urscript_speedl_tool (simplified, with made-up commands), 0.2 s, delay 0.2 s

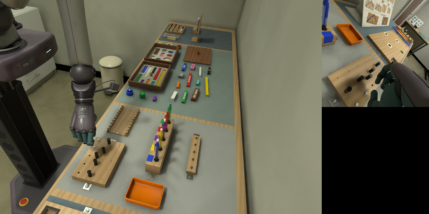R -211 575 489, 0 100 0, 11 0 -99, 7, tips 18 32 106, 18 63 108, 6 44 74, -10 40 66, -21 39 60. Base. Camera 649, 3 64 77, 100 -5 0

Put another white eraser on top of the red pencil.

speedl(in_tool([0.000, 0.000, 0.000, 0.00, 0.00, 0.00]), a=5)
rq_move(238)
set_thumb([0.000, 0.000, 0.000])
set_index([0.000, 0.000, 0.000])
set_middle([0.000, 0.000, 0.000])
set_ring([0.000, 0.000, 0.000])
set_little([0.000, 0.000, 0.000])
set_base([0.000, 0.000, 0.00])
